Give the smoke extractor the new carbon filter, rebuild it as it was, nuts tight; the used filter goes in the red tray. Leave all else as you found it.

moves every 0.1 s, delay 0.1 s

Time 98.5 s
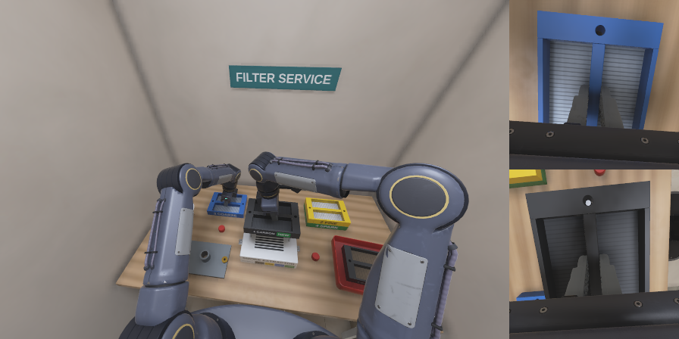C540 R516633342521598497488500401014e561550296 L458685396479598502511500599013e446583334

hold
hold
R501509498
R501521499
R500531499e499512515
R500536499
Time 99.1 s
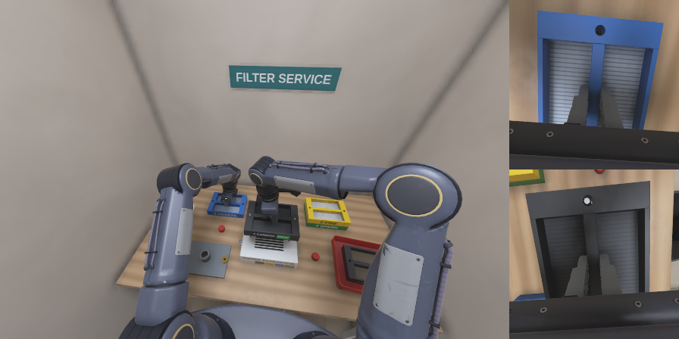C540 R516640342521598497488500401014e560553299 L458685396479598502511500599013e446583335

R500538498
R500539498
R500537499
R501534499
R501525499
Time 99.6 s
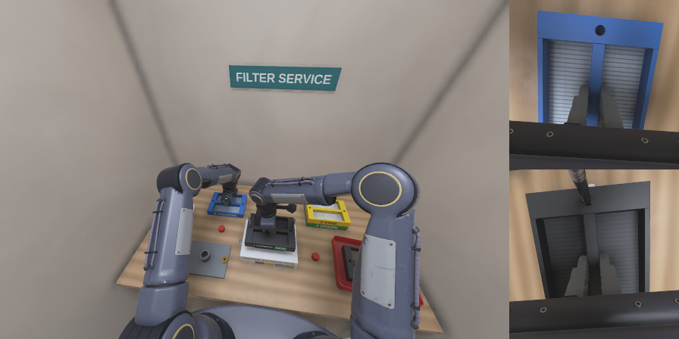C540 R516662341521598497488500401014e557560308 L458684396479598502511500599013e446583334

R500516499
R500508499
R500505499500500500521
R500502498
hold
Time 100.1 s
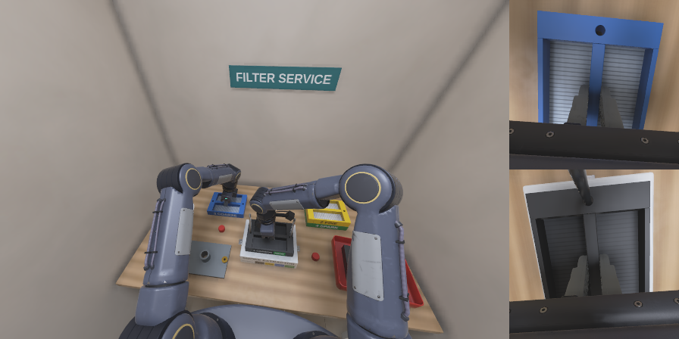C540 R516669342521598497488500401014e555563310 L458684396479598502511500599013e446583334

hold
hold
hold
hold
hold
R501488499
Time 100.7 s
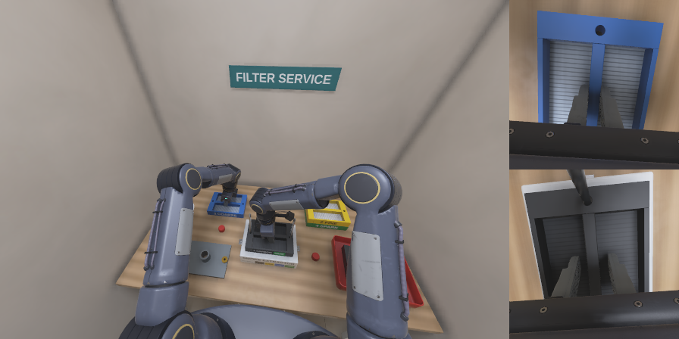C540 R516669341521598497488499401035e555563310 L458685396479598502511500599013e446583334

R501474499
R500461500
R500452500
R500447499
R501447498
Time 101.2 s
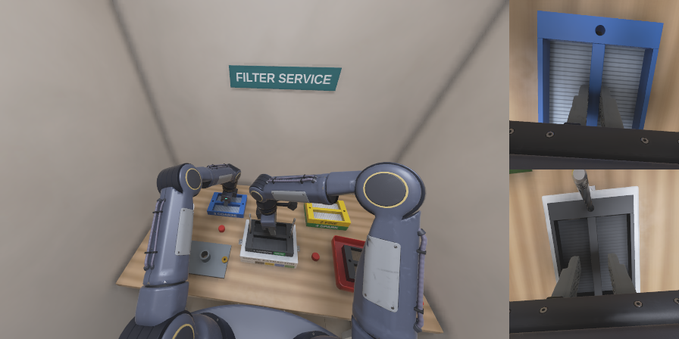C540 R516648342521598497488500401035e559554301 L458685396479598502511500599013e446583335

R500447499
R500449499
R500455499e505493489
R504465501500500500500
R521479510
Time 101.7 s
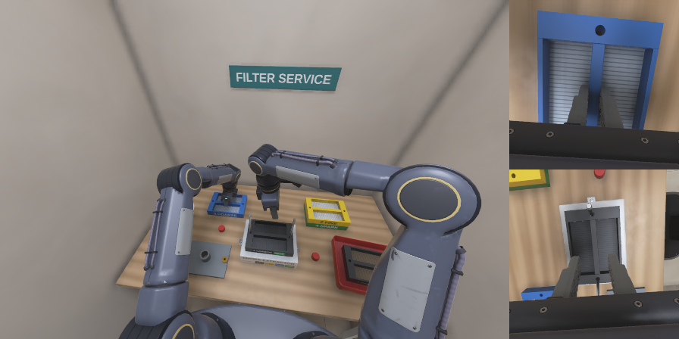C540 R516623342521598497488500401035e562549293 L458684396479598502511500599013e446583335

R538490519
R546503522
R547511522
R546516521
R543518521
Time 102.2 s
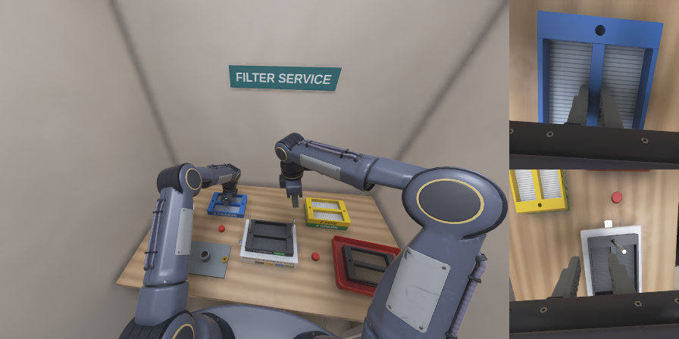C540 R539625354520598497488499401035e571550293 L458684396479598502511500599013e446583335

R543521521
R542522520
R541524520
R541524520
R540525519
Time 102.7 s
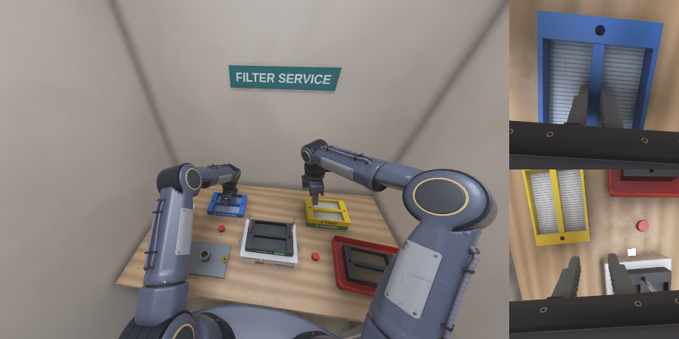C540 R562638366521598497488499401035e578557298 L458684396479598502511500599013e446582334

R540526519501499500500
R540528519
R537527518
R532525516
R527523513
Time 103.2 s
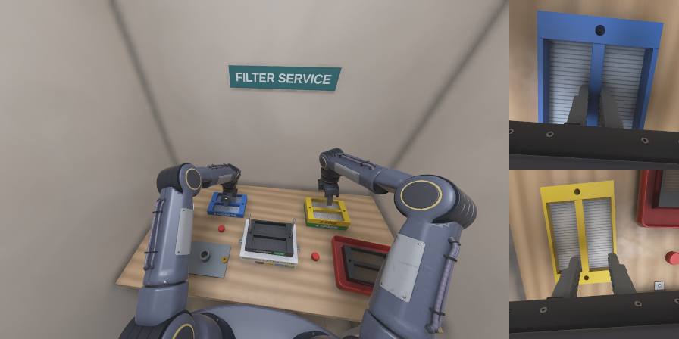C540 R583653376520598497489499401035e585568305 L458684396479598502511500599013e445582334

R518517508
R509510503
R503504501
hold
hold
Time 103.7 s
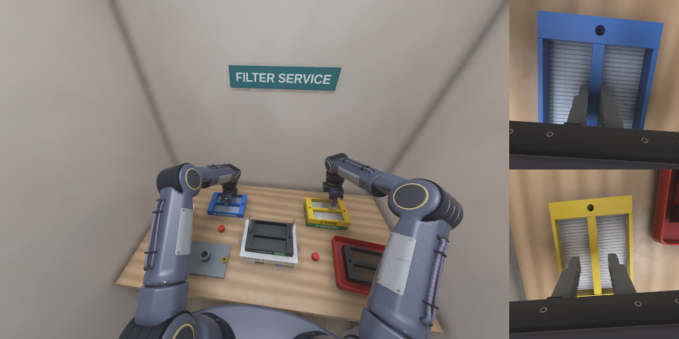C540 R588659379521598497489500401035e586572308 L458684396479598502511500599013e445582334

hold
hold
hold
R498499499
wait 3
R500508499e504508503
